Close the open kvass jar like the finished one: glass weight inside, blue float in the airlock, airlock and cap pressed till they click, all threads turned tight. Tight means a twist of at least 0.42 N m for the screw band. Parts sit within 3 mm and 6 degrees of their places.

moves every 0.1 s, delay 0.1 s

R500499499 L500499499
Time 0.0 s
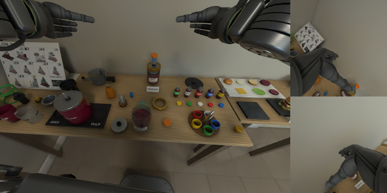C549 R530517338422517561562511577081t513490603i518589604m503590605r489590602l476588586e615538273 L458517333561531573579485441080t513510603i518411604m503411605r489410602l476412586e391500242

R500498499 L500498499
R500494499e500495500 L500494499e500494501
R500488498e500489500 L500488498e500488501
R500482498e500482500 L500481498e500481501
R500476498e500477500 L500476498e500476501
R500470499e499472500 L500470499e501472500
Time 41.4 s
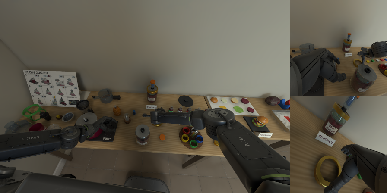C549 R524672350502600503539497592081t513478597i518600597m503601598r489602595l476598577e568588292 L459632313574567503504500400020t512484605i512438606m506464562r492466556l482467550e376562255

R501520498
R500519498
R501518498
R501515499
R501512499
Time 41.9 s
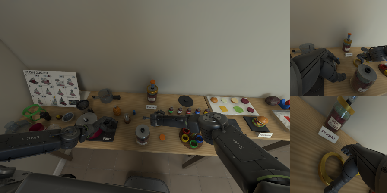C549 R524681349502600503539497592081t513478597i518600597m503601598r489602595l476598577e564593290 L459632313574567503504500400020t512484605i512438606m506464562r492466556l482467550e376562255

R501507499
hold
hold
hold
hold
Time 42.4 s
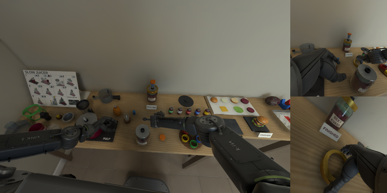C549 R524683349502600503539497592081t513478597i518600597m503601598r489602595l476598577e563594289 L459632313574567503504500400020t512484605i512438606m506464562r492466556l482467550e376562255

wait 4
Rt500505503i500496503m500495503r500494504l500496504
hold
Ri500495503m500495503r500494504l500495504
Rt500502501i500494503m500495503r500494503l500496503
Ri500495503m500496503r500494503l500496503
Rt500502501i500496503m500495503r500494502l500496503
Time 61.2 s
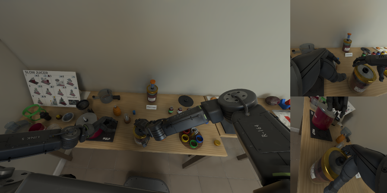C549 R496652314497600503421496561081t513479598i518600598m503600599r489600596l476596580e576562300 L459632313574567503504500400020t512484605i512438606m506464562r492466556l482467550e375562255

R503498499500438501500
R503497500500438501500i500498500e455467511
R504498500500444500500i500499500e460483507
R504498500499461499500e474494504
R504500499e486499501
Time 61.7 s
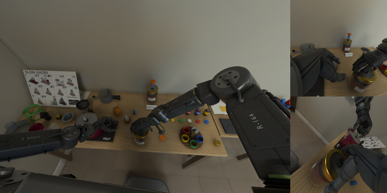C549 R496651314495600500402495481081t513480598i518599598m503600599r489600596l476596580e562550303 L460632313574567503504500400020t512484605i512438606m506464562r492466556l482467550e376562255

Re494500501
R502500498500498499500
hold
hold
R499499500
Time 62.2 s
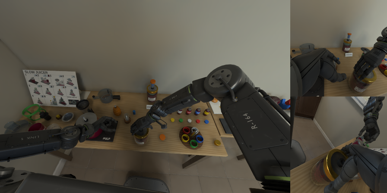C549 R497651314496600499405496470081t513480598i518599598m503600599r489600596l476596580e561550304 L460632313574567503504500400020t512484605i512438606m506464562r492466556l482467550e376562255

R496499501m500499501r501499501l500499501e499504500 Le500500500
R496499501t500504503i500496503m500495503r501495503l500496503
Ri500496503r500494503l500496503
Rt500504502i500495503m500495503r500494503l500496503
Ri500493504m500496503r500495503l500496503
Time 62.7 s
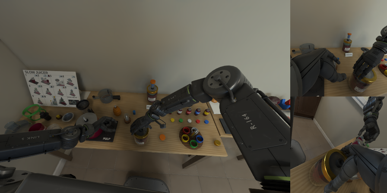C549 R496651314497600499405496470081t513483600i518596600m503595602r490595599l476592583e560551304 L460632313574567503504500400020t512484605i512438606m506464562r492466556l482467550e376562255

Ri500498501m500496503l500495503
Rt500502501i500499500m500495502r500496502l500495503
Rt500503502m500499500r500495501
Rt500504503r500495500l500499501
Rt500505503r500495500
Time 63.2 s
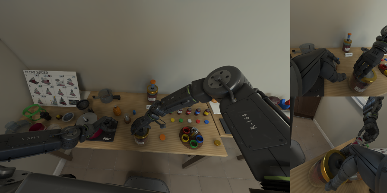C549 R496651314496600499405496470081t513486602i518595602m503592604r490588602l476586587e561551304 L460632313574567503504500400020t512484605i512438606m506464562r492466556l482467550e376562255

Rt500508502i499490504m500496501r500499500l500498501
Rt500520504i499484506m500492502r500497501
Rt500531503i499478506m500488501r500494501
R502503499500505500500t500531503i499478506m501489501
R502505499500512500500m501489501r501494501
R501506499500526500500r501493501
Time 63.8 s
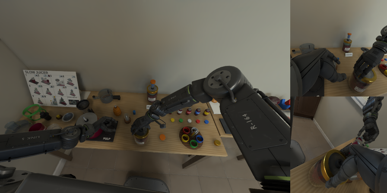C549 R496651314496600499404496472081t513490603i518594602m503591605r489587602l476584588e562551304 L460632313574567503504500400020t512484605i512438606m506464562r492466556l482467550e376562255

R500507499500540499500
R500507499500551499500
R500507499500556499500r500495501
R500507499500558500500e534545488
R500507499500559499500e529557485
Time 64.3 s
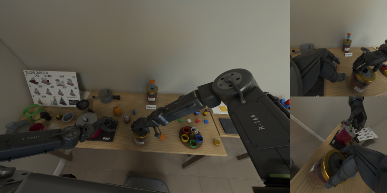C549 R494651315495600501405495532081t514488603i518594602m503591605r489587602l476584588e571557303 L459632313574567503504500400020t512484605i512438606m506464562r492466556l482467550e375562256

R501507499499559499500e516558485
R501507499499559499500e498554487
R500507500499559499500e482544492
R500507500499558499500e471539494
R501507500499548499500e471531495
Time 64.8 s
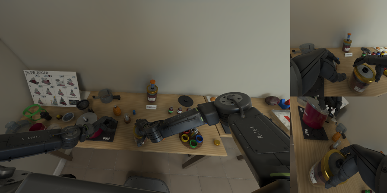C549 R494652315497600504460496591081t514489603i518594602m503591604r489587602l476584588e572576298 L459632313574567503504500400020t512484605i512438606m506464562r492466556l482467550e376562256

R501507500499533499500t500527503i499480505m500491501e478521496
Rt500512503i500491503m500496501r500498501
Rt500499500i500501500m501500500r501500500
R502504500t500499500m500501500r500501500l500501499
R502502500t501500500i500501499m500501499r500502500l500502499
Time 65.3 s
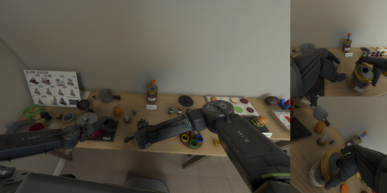C549 R495652315499600504495496600081t513484601i519597601m503592604r489588602l476584588e567581297 L459632313574567503504500400020t512484605i512438606m506464562r492466556l482467550e376562256

R502499499500497500500t501502500i500501499m500502498r500503500l500503498
R502498498500494500500t501500500i499503498m500504497r500504499l500505497
R502498498500478500500t499493496i499507494m500509494r500509495l500510493
R502499498500458500500t496492494i499509491r500509495l500510493e528483500
R502499498500441500500t498496497i500505495m500504498
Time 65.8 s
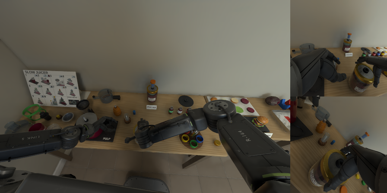C549 R495652315499600503475497597081t513479598i518602597m503600598r489597598l476595581e571578297 L460632313574567503504500400020t512484605i512438606m506464562r492466556l482467550e376562255

R502499498501432500500t500500499i500499500m500499501l500502498
R502499498501429501500t501502501i500496504e509448511
R502499499500429501500m500499501
R503498500500429501500i500497502
R503497501500430501500e446447516
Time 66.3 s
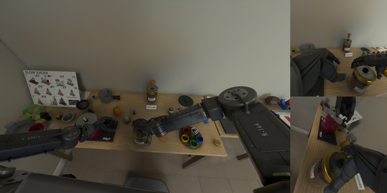C549 R494653314497600502405496532081t513479598i518600598m503600599r489600597l476597579e572559301 L459632313574567503504500400020t512484605i512438606m506464562r492466556l482467550e375562255

R504496501500445500500i500499500
R505497500499467499500e470484505
R505498499499485499500e487494501
R503499499
hold
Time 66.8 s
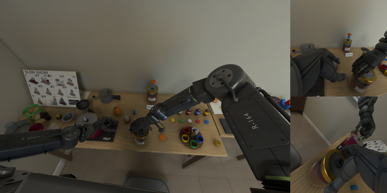C549 R496652314496600499401496484081t513480598i518599598m503600600r489600597l476597579e561549303 L460632313574567503504500400020t512484605i512438606m506464562r492466556l482467550e376562255

hold
hold
hold
R500500499
R500500499t500502501i500499501m500497502r500497502l500498502
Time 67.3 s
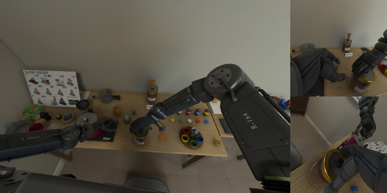C549 R496652314496600499401496484081t513480598i518599598m503600600r489600597l476597579e560549303 L460632313574567503504500400020t512484605i512438606m506464562r492466556l482467550e376562255

Rt500505502i500497502m500495503r500494503l500496504
Ri500496502m500494503r500494503
Rt500503502i500496503m500494503r500495503l500496503
Ri500497502m500495502r500496503l500494504
Rt500501501i500496503m500496502r500496502l500493504
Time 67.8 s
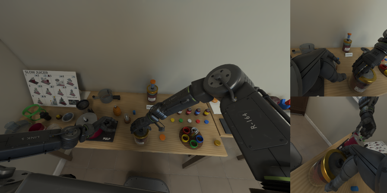C549 R495652314496600499401496484081t513484600i518595601m503592604r489593601l476591584e560549304 L460632313574567503504500400020t512484605i512438606m506464562r492466556l482467550e376562255

Rt500502501i500498501m500501500r500494501l500496503
Rt500504502i500499500r500494500
Rt500504502r500495500
Rt500508503i500490504m500497501r500499500l500498501
R502501500t500508502r501498501
R502504500500502500500
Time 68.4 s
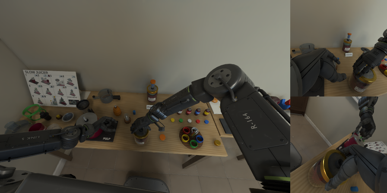C549 R495651314496600499401496484081t512486602i518594602m503591604r489587602l476585587e560549304 L460632313574567503504500400020t512484605i512438606m506464562r492466556l482467550e376562255

R502507499500505500500
R502509499500509500500m500498500
R501510499500515499500t500507502i499489504m500497500
R500511499500531499500t501508502i499488504
R499511499500547500500
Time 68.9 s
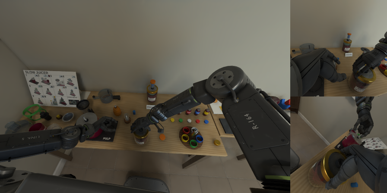C549 R495652315495600500400495500081t513487602i519594602m503591604r490587602l476585587e564552304 L459632313574567503504500400020t512484605i512438606m506464562r492466556l482467550e376562256

R500510498500560499500t500506501i499491503m500499500r500499500
R501509498499562499500
R502509498499546499500
R501508499500526500500
R501508499
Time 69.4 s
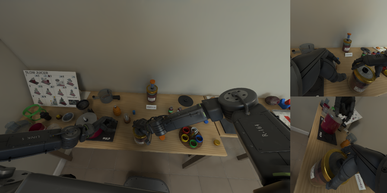C549 R494653315497600502423496564081t511488602i518595602m503591604r489587602l476585587e577569298 L459632313574567503504500400020t512484605i512438606m506464562r492466556l482467550e375562256

hold
hold
hold
R501509499500509499500e497510498
R501511499500517499500
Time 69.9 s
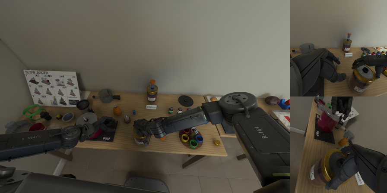C549 R495653315497600503426496567081t512488602i518595602m503591604r489587602l476585587e578571298 L459632313574567503504500400020t512484605i512438606m506464562r492466556l482467550e375562256

R501512499500523500500
R501513499500525500500t501507502i499489504m500498501
R501512500500526500500
R501512500499526500500t503509503i498487505m500497501r500498501e488525493
R501511500499526500500e486522494
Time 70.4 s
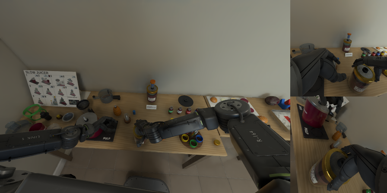C549 R494654316498600503452496587081t506488601i521597601m503592604r489588602l476585587e576579296 L459632313574567503504500400020t512484605i512438606m506464562r492466556l482467550e375562256

R501511500500526500500e485521495
R502511500500520499500e488518495
hold
hold
hold
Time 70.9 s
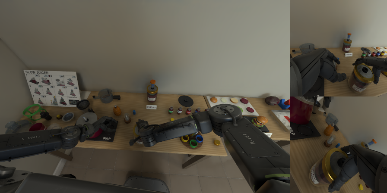C549 R494654316499600504471496596081t504487601i522598600m504592604r489588602l476585587e573583295 L459632313574567503504500400020t512484605i512438606m506464562r492466556l482467550e376562256

hold
R503510499t506508503i496489505r500499500
R503509499t502503501i499496502m500499500
R503506499t500499500i499500500m500501500r500501500
R503502499t501498499i499500500m500501499r500501500l500502499
R502498500t501498499i499500500m500502499r500502500l500503498
R502495499t501499499i499501499m500503498r500503499l500503498
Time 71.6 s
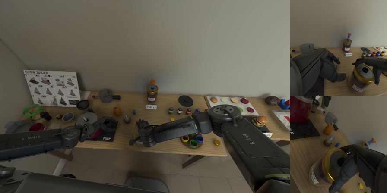C549 R495654315499600503473497596081t503484599i524601599m504594603r489590602l476586586e573583294 L460632313574567503504500400020t512484605i512438606m506464562r492466556l482467550e376562255

R501492498t502496498i498504496m500506496r500507496l500506496
R501491498t508494497i496504496r500509495l500508494
R501493498t504497499i495504496r500508496l500507495
Rt503499500i497501498
Rt507500501i499501499l500502498
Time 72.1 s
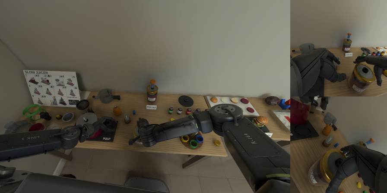C549 R495651315499600503474497596081t508479598i518601598m504599599r489600597l476596580e573582294 L459632313574567503504500400020t512484605i512438606m506464562r492466556l482467550e376562255

Rt504500500i500501499
Ri500502498l500501499
Ri500502498
R501494499 L501503501500498500500t500504500i500496500
R501483499e502490504 L501508506500495501500t500510500i500490500
R504472499499500503500e511483504 L501515512500491501500t500511500i500489500
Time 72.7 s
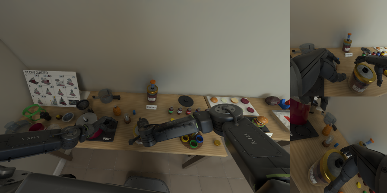C549 R495650315499600503474497596081t513479598i518599600m504600599r489600597l476597579e574581295 L460633313574567504505500400023t512486605i512436606m506464562r492466556l482467550e376563255

R510465498498500508500e524479501 L500521518500486502500
R522466498496500513500 L500527523500483502500
R535472496495501518500 L501531527500480503500
R545479495494501521500 L502534529499479503500t501500500e519539518
R551486493493501523500 L502535530499478503500e522539519
